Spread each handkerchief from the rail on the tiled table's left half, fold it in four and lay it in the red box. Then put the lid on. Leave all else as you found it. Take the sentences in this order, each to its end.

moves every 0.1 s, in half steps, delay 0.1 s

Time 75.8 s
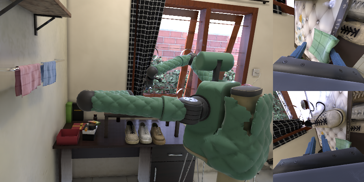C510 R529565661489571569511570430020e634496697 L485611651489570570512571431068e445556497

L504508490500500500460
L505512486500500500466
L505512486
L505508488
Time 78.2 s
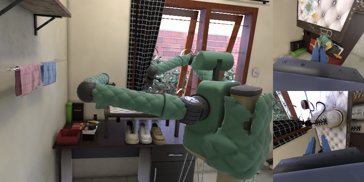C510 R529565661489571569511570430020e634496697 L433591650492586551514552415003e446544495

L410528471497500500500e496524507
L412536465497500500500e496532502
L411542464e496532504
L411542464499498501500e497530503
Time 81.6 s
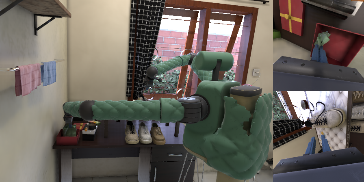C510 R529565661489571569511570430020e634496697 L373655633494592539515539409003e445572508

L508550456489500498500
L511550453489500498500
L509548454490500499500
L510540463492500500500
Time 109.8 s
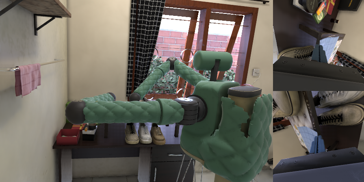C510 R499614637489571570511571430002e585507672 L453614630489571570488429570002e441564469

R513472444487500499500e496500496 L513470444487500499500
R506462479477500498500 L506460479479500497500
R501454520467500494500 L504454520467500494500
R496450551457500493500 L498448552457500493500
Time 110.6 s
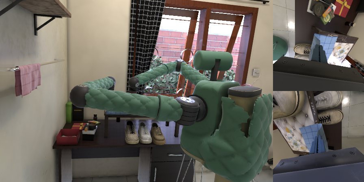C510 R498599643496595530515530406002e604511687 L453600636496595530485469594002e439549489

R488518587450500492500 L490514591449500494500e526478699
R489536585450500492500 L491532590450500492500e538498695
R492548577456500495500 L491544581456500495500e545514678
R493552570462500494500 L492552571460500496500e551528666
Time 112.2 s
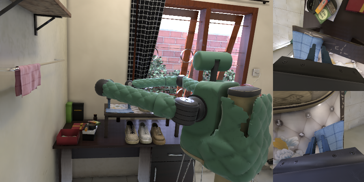C510 R493616676505595470515469406020e617548703 L448616670505595470485531594020e455549559

R502472527507500501500 L494490516499476499500
R508462518511500502500e491480495 L492488503497466497500e517518532
R512454508514500502500e497470494 L488488489497456494500e509516514
R514450499517500502500e500468494 L488486478497448494540
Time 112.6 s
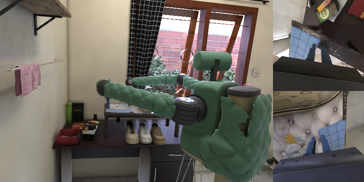C510 R494611682504597475515475404020e618544703 L446615672513594470467533589020e457550563

R514450494517500502500e498470493 L488488472497444494540
R513456495517500502500 L489488474497444494540
R514462497519498504500 L486492474497442494540
R514468497519498504500 L488492475496444496529e489518482
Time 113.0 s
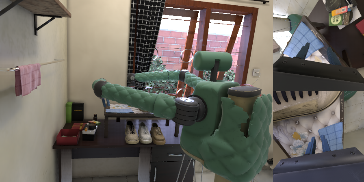C510 R497601681502599488515488402020e622535702 L443613667528593476436537567070e454551556

R517470496517500502500 L488492475495444493500e489514479
R518468495517500502500 L489490476495444493500
R517468496517500502500 L488492475495444493500
R517466496519500504500 L486492476497442494500
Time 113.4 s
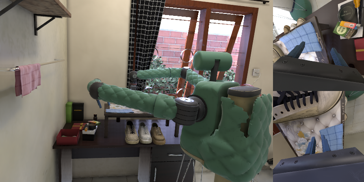C510 R500595681500600501516501401020e625528702 L440612662540591487416542534088e449552547

R518468495519500504500 L486492476497444494500e486514468
R520466494520500502500 L491494478495448493500e489510471
R529462486524500503500 L495500482497456489500e492518476
R540456477528500505500 L504510484499466486500
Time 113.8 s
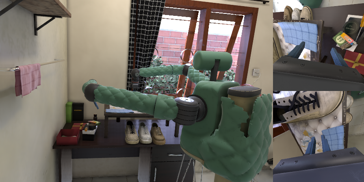C510 R504588679497598518516518403020e629518700 L437611658547588504412547495088e444553532

R552448467536500506500e518442481 L514518488499480483500
R562442459541500505500e517432475 L522522491502492480500
R572436452547500508500e517428470 L527530492503496479500
R572438449546500507500e513432468 L527532492503498479500
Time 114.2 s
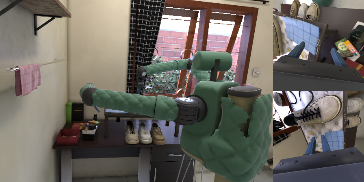C510 R515578672493591542515542411020e634507696 L439616655557582509419558487088e443558528

R565442454541500505500 L525528496503500479500
R558450461537502504500 L522526496504500481500
R541464473527502503500 L518518498504500487500
R528476482517500502500 L513510498501500493500
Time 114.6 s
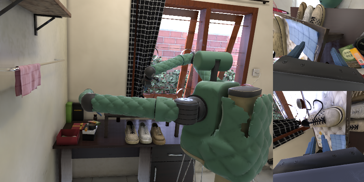C510 R528566662489573568512569428020e638490688 L444623654569572512429570489088e442567526

R515488492
hold
hold
hold
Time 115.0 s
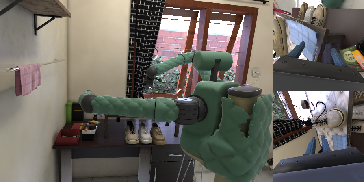C510 R529565662489571570511571430020e638489687 L445624654569571511430570488088e442568526

hold
hold
R503496497
hold
hold
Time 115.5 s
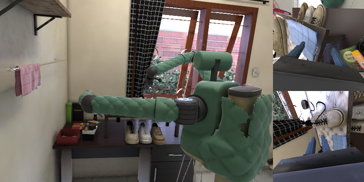C510 R529565661489571570512571430020e638489687 L445624654569571511430570488088e442568526

hold
L501500501
L499504504
L497510506
L497512506
L494510503
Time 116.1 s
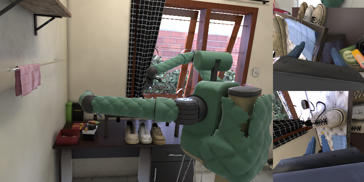C510 R529565661489571570512571430020e638489687 L444625655569571511430570488088e443569527

L493506502
L489502498500500500500
L483500495
L473500494e508506529
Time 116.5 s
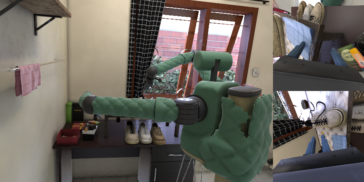C510 R529565661489571570512571430020e638489687 L442627656570571511430570489089e443570529

L469498493
L470496494
L480494495
L500490500
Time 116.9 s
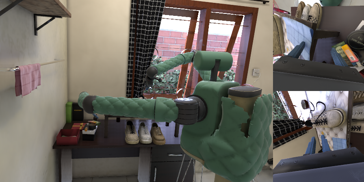C510 R529565661489571570512571430020e638489687 L435627654570571512430571488089e443570530

L520484502
L538478506
L550472508
L551466506e502492515
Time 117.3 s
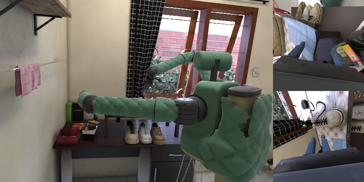C510 R529565661489571570512571430020e638489687 L439625655570571511430570488088e443569529

L541460505e503486511
L524456503e504488520
L511456500e504490520
Re490504502 L506460500
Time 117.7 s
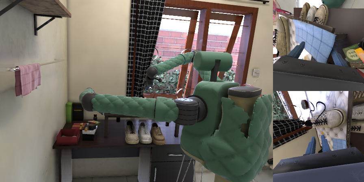C510 R529565661489571570512571430020e638489687 L446618656569571511430570488088e442565527

L503470500500500500460
L503480500500500500460
L500496497500500500460
L496502499500500500460
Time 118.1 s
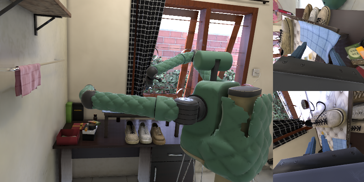C510 R529565661489571570512571430020e638488687 L446612656569571511430570488067e442562527

L493506499500500500460
L493508499500500500460
L491510498500500500477
L494508497
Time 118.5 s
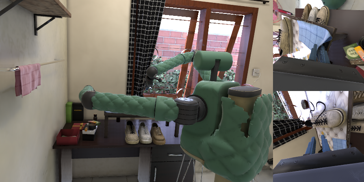C510 R529565661489571570512571430020e638488687 L444614656570571511430571488002e442564528

L497504497
hold
hold
L503496500
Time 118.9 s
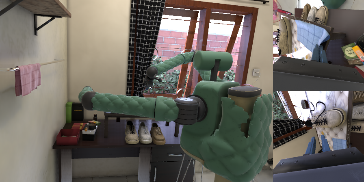C510 R529565661489571570512571430020e638488687 L443615655570571511430571488002e442564528

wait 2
L508488500499500504500
L517478502499500510500
L528460505498500520500
L541446505495500528500
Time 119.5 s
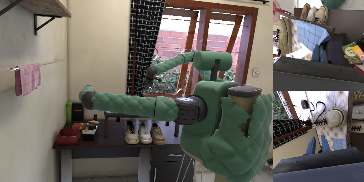C510 R529565661489571570512571430020e638488687 L444613656567573511428568488002e442562527

L553438508494502538500e508434518
L563444509492502544500e514422521
L570456510492500547500
L577470511491500551500
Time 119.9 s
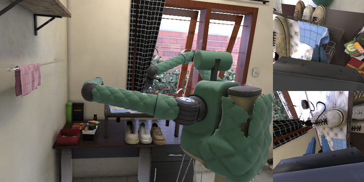C510 R529565661489571570512571430020e638488687 L454603657547588508413547486002e443548527

L580490511492500553500
L580508511492500550500e531440558
L580526511492500550500e535448571
L574536511493500546500e537462578
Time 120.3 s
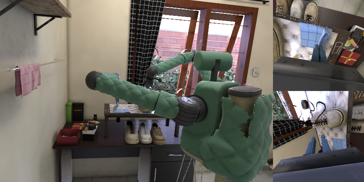C510 R529565661489571570512571430020e638489687 L472601660507600501402507484002e450529536

L570544510495500541500e539474582
L557544506493500534500e537484575
L545540504494500527500e532494568
L533532503498500520500
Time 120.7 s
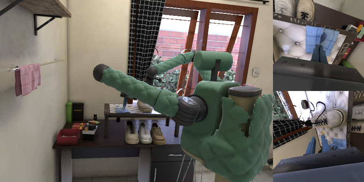C510 R529565661489571570512571430020e638489687 L485611662478597496404478485002e457523550

L523522502499500513500
L515514498499500507518
L507504498499500504500
hold
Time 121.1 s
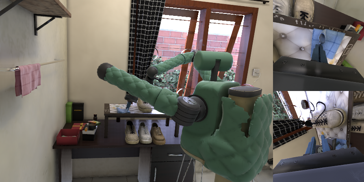C510 R529565662489571570512571430020e638488687 L489616663470595495406470485002e459523554

L500498497
hold
L507496498501500499500
L513492498501500496500
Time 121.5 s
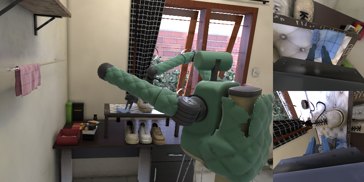C510 R529565661489571570512571430020e638488687 L490616663469595495406469485020e460523555

L518484498502494491500
L520478494504486487500
L515468487506476481500
L508464480509466476500e480514468
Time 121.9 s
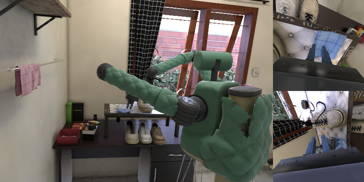C510 R530565662489571570511571430020e638488687 L493613662476597495406476478020e459523553

L500460476512458473500e474514454
L495464473513454474540e471518446
L490474472519452477540e468524438
L492486473522452479540e469524433
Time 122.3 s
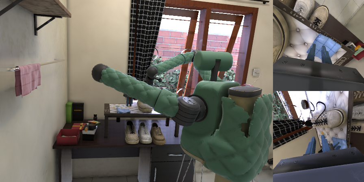C510 R529565661489571570512571430020e638488687 L493606657496600500415497448020e453524543

L493496472525452482540
L496506472528450485540
L496510472528452488532
L493510472528452488500
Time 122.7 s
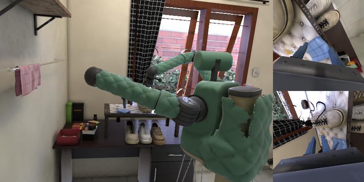C510 R529565661489571570512571430020e638489687 L491606652505598520440518422082e447528526

L493510472529450486500e482526434
L493510472529452486500
L493508472529454489500
L492510473529452489500
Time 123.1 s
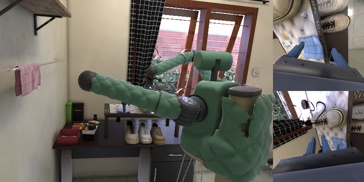C510 R529565661489571570512571430020e638488687 L489609646503591541473540413092e443532510

L492512476528454488500
L491516483526458489500e490542464
L491524498527466492500e492544482
L493530513524476495500
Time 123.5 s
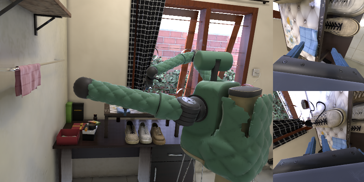C510 R529565661489571570512571430020e638489687 L486612642493581559504559419092e441539497

L494534527520488499500
L496534534516496501500
L498526528510498501500
L499516518507500501500
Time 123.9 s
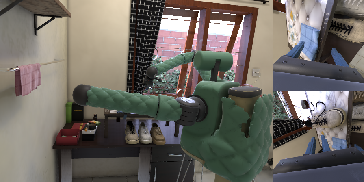C510 R529565661489571570512571430020e638489687 L484620647489573568512569428092e439549498

hold
L504500501501500501500
hold
hold
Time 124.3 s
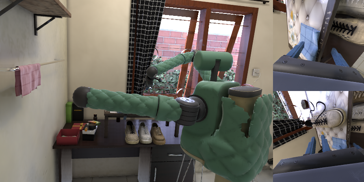C510 R529565661489571570512571430020e638489687 L484622649489571570511571430092e439552499

hold
hold
hold
L503498500
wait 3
L504502498
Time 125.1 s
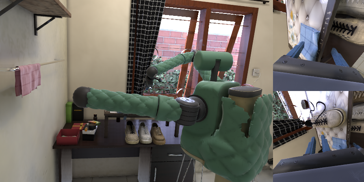C510 R529565661489571570512571430020e638489687 L484622649489571570511570430092e439553500

L506510500
L507516498e501510514
L507518498e501512514
L507516495e500512511
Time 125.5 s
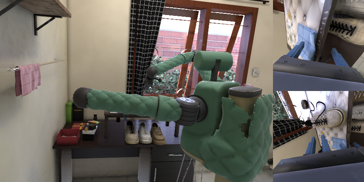C510 R529565661489571570512571430020e638489687 L485625649489571570511570430092e439554500

L507512493
L507506487
L506502479
L506498470
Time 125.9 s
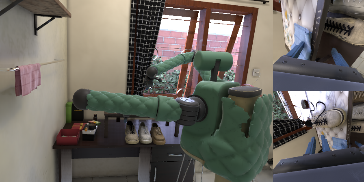C510 R529565661489571570512571430020e638489687 L486627647489571570511571430092e439555500

L507498466
L509496467
L507494474e499500483
L505490491e500492500
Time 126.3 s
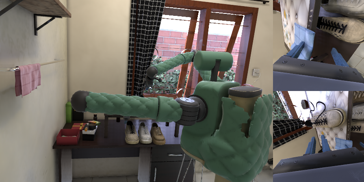C510 R529565661489571570512571430020e638489687 L487627640489571570511571430092e439557493

L503486511e499492516
L498482531e501490537
L495478547e500486547
L494468551e504482552
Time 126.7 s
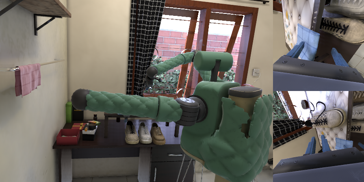C510 R529565661489571570512571430020e638489687 L486625644489571570511570430092e439555495

L498462544e503480544
L500456527e502478527
L502450510e503476514
L501458501e502484504
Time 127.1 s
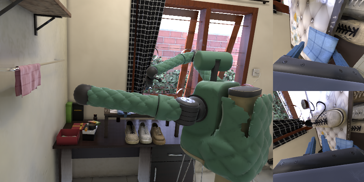C510 R529565661489571570512571430020e638489687 L485617651489571569511570430092e439550502

L503468500500500500460e502486504
R503498500 L503482500500500500460
L501492499500500500460
L503502494500500500460
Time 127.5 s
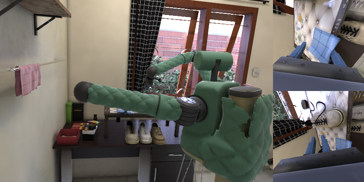C510 R529565661489571570512571430020e638489687 L485611651489571570511570430071e440546501

L505508488500500500460
L506512484500500500460
L505512486
L505508488
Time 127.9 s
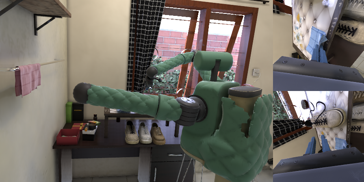C510 R529565661489571570512571430020e638489687 L485614649489571570511570430002e440547499

L504506493
hold
hold
hold
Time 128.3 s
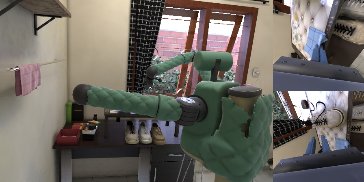C510 R529565661489571570512571430020e638489687 L485615648489571570511570430002e439549498

L501486501
L499472501497500500500
L492450503493500499500e506460511
L483434504490500499500e509446511
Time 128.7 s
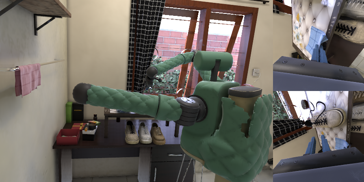C510 R529565661489571570512571430020e638489687 L485612648489572569512569429002e440547498

L469426504487500499500
L452432505487500499500
L432446506489500498500
L415462503489500498500
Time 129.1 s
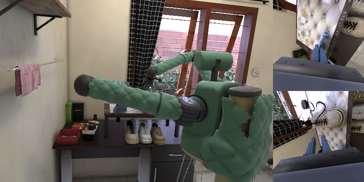C510 R529565661489571570512571430020e638489687 L476598649490578562512563423002e441536497

L404472504490500499500e501494501
L398476504489500500500e502494507
L398478504489498500500e501498514
L402480503490498499500e499504518
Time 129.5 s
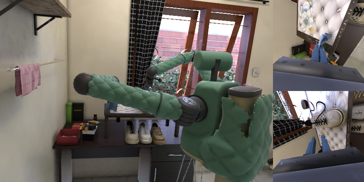C510 R529565661489571570512571430020e638489687 L455593650491583556513556418002e442534495

L400482500490500499500e498508517
L404492495492500500500e496516519
L403504487494500500500e496520513
L406516478494500500500e496522507
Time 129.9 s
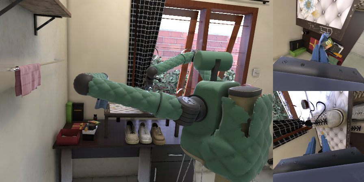C510 R529565661489571570512571430020e638489687 L430591649492586550514550415002e442535495

L412528471e493532505
L414536467e493534499
L414542464497498500500e494536497
L414540464e495532506
